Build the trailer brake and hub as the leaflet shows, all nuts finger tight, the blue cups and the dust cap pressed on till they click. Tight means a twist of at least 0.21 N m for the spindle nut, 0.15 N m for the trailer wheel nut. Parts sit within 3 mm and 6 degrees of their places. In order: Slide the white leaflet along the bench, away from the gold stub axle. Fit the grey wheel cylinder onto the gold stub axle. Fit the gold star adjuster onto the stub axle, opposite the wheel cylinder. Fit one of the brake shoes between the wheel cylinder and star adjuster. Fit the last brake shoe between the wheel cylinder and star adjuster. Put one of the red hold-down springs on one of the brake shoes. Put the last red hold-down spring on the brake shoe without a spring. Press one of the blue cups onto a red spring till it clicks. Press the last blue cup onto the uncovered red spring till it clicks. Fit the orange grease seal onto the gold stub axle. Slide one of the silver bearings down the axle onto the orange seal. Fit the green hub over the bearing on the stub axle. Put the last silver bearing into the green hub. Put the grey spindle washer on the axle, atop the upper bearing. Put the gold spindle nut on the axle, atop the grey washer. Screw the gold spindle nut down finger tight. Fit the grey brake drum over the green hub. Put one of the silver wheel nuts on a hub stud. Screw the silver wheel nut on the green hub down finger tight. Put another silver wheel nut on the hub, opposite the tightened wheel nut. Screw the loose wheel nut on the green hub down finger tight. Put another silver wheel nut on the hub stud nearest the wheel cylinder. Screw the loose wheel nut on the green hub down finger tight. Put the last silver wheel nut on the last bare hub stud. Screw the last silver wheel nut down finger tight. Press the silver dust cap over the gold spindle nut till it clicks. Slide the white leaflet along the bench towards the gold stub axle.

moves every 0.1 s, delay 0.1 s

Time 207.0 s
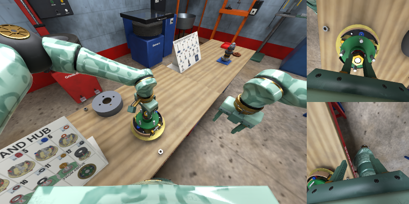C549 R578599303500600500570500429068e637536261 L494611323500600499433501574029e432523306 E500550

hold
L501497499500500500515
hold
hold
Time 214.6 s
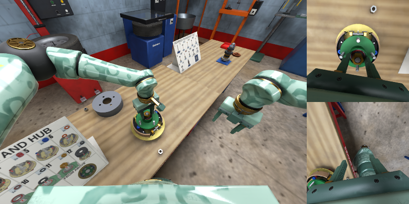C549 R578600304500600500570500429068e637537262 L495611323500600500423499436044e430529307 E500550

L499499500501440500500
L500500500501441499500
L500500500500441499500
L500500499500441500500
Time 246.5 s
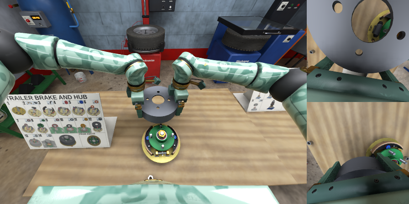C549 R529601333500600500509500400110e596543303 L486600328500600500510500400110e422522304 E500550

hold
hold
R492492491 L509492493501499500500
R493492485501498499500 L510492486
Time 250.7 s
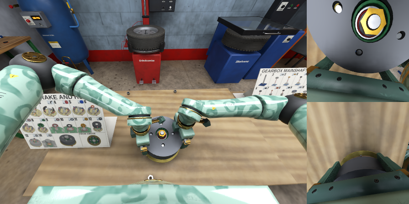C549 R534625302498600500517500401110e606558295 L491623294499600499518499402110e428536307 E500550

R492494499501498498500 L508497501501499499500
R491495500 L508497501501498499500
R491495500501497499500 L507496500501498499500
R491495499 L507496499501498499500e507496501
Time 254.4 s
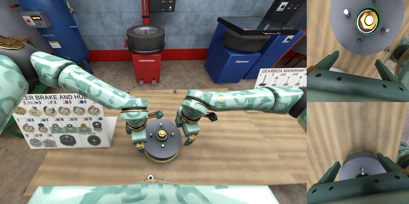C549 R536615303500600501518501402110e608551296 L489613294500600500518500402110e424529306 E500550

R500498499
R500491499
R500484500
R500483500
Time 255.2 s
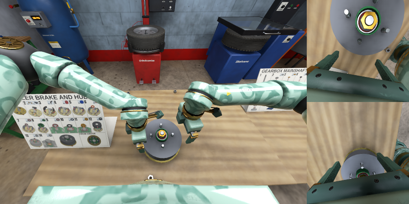C549 R536607303500600501518501402110e608547296 L489613294500600500518500402110e424528306 E500550

R500500500
B500499501
B499497506
B497492515
B494485527
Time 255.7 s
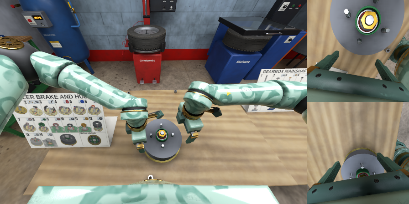C549 R536607303501600501518500402110e608547295 L489613294500600500518500402110e425528306 E500550

B492478538
B490473548
L501500499 B489468557
B488463565
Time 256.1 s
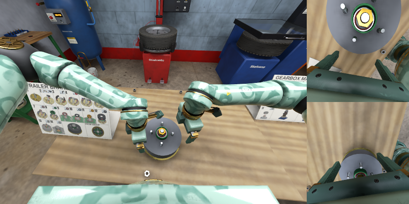C549 R536607303501600501518500402110e608547296 L489613294500600500518500402110e424528306 E500550

B487459572
B486456577
B485455579
B485454580
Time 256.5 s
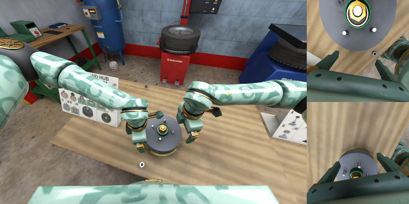C549 R536607303501600501518500402110e608547294 L489613294500600500518500402110e425529309 E500550

B485454580
B486455579
B486458574
B487461569
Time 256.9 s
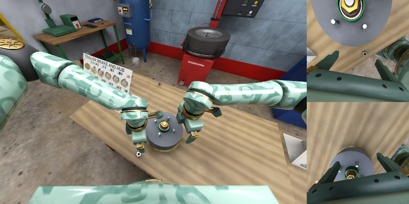C549 R536607303500600501518501402110e608547294 L489613294500600500518500402110e424529309 E500550

B488465562
B490470553
B491475543
B493481533
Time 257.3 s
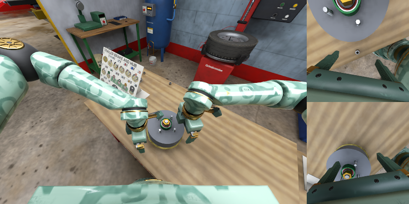C549 R536607303500600501518501402110e608547295 L489613294500600500518500402110e424529308 E500550

B496488522
B498494511
hold
hold
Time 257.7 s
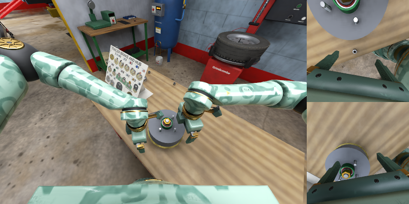C549 R536607303500600501518500402110e608547296 L489613294500600500518500402110e424529306 E500550

hold
R513503510500486500460 L483496502
R527507522500470500460 L465492505
R536510530500460500460 L453489507
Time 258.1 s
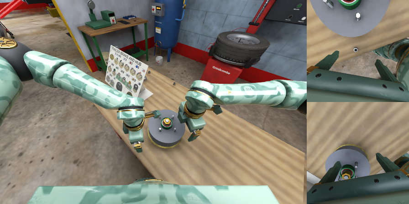C549 R538608304501600501525500403106e610546295 L486613294500600500518500402110e422528305 E500550

R540511533500456500461 L448488507
R542511534500455500500 L446487507
R542511534500454500500 L446487508
R542512534500454500500 L446487508
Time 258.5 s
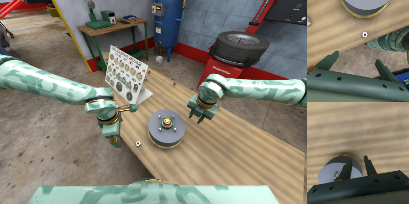C549 R557613320500600500582500442035e619542288 L463607297501600500518500402110e400522294 E500550

R542511535500454500500 L446487508e455499455
R542511535501454500500 L446487507e458510452
R542511535501453500500 L447488507e464513452
R542512534501453499500 L453490506e472515458
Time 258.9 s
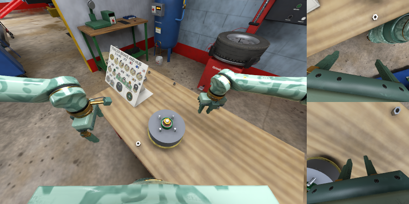C549 R572617333500600500600500498035e622540285 L443603300501600500518500402110e380522274 E500550

R542512534501454500500 L463492505e482513468
R542511535500454500500 L478495503499500501500
R542512535500453500500
R541512535501453500500
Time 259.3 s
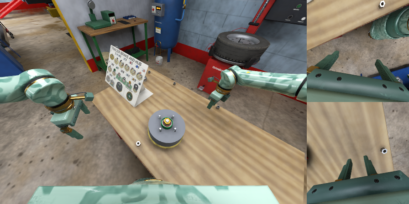C549 R592622350500600499574501567035e619540288 L428599302501600500518500402110e371527260 E500550

R540513533501455500500
R532514526500464499500
R521516519500475499500
R510512510501487500500
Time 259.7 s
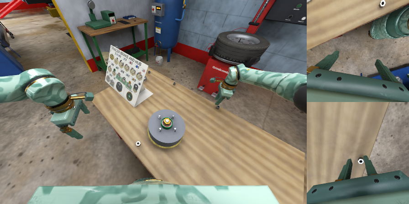C549 R607628363500600499525501597035e610546295 L428599302500600500518500402110e371527260 E500550

hold
hold
R499499500500500499500
hold
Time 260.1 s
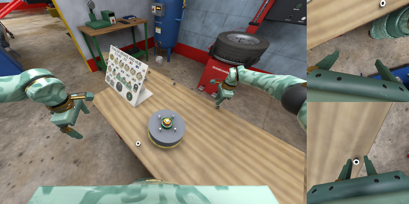C549 R609631365500600500518500598035e606549297 L428599302500600500518500402110e371527260 E500550

R499500500
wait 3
L500499499
hold
hold
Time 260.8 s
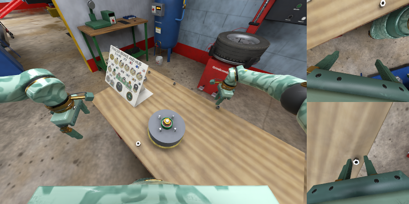C549 R608631365500600500517500598035e606549297 L428599302500600500518500402110e371527260 E500550

hold
R507496494
R513494489500499500500
R514498488
R510504491500499500500
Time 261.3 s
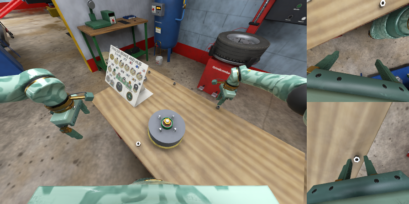C549 R611629363500600500517500599035e609548295 L428599302500600500518500402110e372527260 E500550

R505504496
R502501499
hold
hold
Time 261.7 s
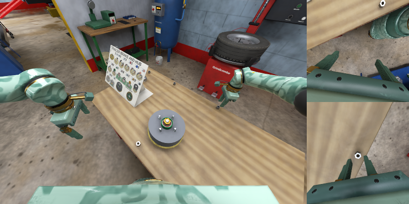C549 R614631361500600500516500599035e612548293 L428599302500600500518500402110e371527260 E500550

R500510499500500501500
R500520500
R500523500
R500519500
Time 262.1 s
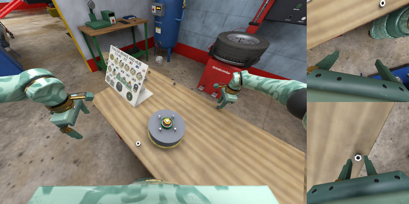C549 R614635361499600500516500599035e610551294 L428599302500600500518500402110e371527260 E500550

R501511499
hold
hold
R500499500500500500465
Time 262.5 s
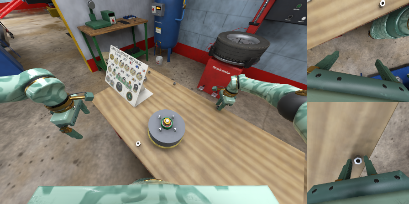C549 R614640360499600500516500599035e607555295 L428599302500600500518500402110e371527260 E500550

hold
hold
hold
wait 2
R494485496500496500500
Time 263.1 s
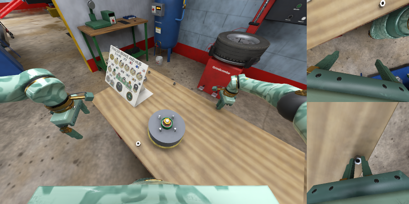C549 R614640361499600500516500599020e607555295 L428599302500600500518500402110e371527260 E500550

R486472492500489500500
R473471483500479500500
R461479476500471500500
R455483473500466501500
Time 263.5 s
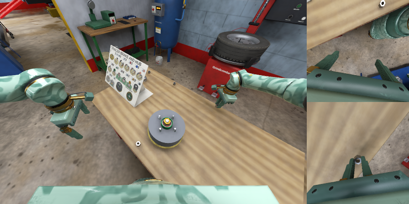C549 R606631356500600501494499600020e615547291 L428599302500600500518500402110e371527260 E500550

R455483473499465501500
R455483473499465500500
R455482473499465500500
R455483473499464500500e499483501
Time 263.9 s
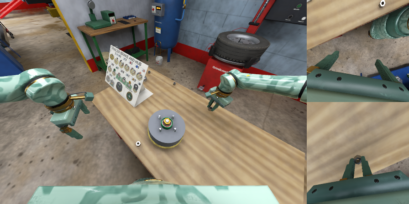C549 R590625346500600501452499588020e620539287 L428599302500600500518500402110e371527260 E500550

R455483474499464501500
R455483474499465501500
R455483473499465500500
R455483473500465500500
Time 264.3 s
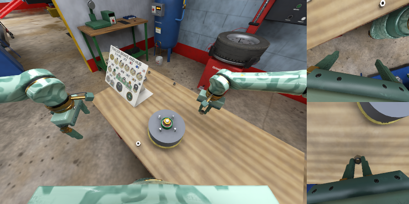C549 R569617333500600500412500548020e619533288 L428599302500600500518500402110e371527260 E500550

R454483473500465500500
R454483473499465500500
R455483473499465500500
R456483474499465501500
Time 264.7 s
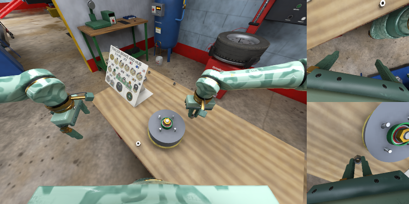C549 R552611323501600501400501505020e612528294 L428599302500600500518500402110e371527260 E500550

R456483474499465501500
R455483473500465501500
R457486475500467500500
R470502482500477500500
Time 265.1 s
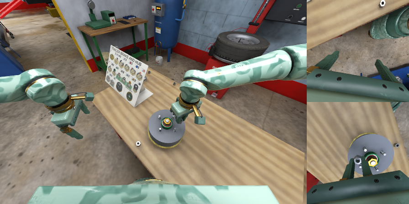C549 R534604312500600500411500455020e600522300 L428599302500600500518500402110e371527260 E500550

R484517490499487500500
R495517496499495501500
R499506499
hold
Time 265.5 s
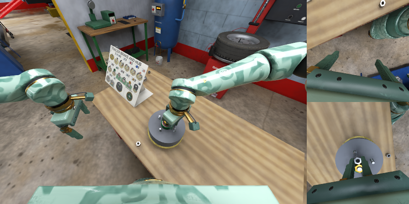C549 R525608306501600499424500435020e591523304 L428599302500600500518500402110e371527260 E500550

hold
R503500499501500500500
R507500498 L500500500
R508499497
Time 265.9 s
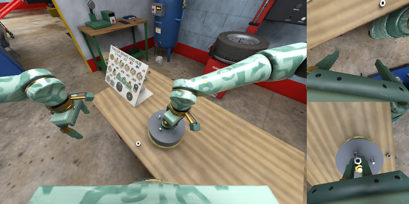C549 R526608306500600500424500435020e592524304 L428599302500600500518500402110e372527260 E500550

R508499498501500499500
R505500499
hold
hold
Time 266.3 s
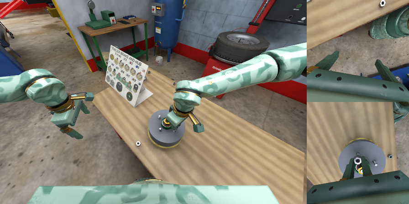C549 R529608306501600501424501435020e594523303 L428599302500600500518500402110e371527260 E500550

R500501499499500500500
R500504499
R500507500
R500509500
R500511500
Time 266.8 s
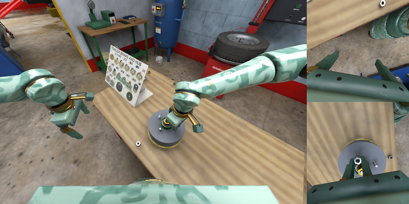C549 R529610306501600500424501435020e594524304 L428599302500600500518500402110e371527260 E500550

R500512499
R500508499
R500503500
R500500500
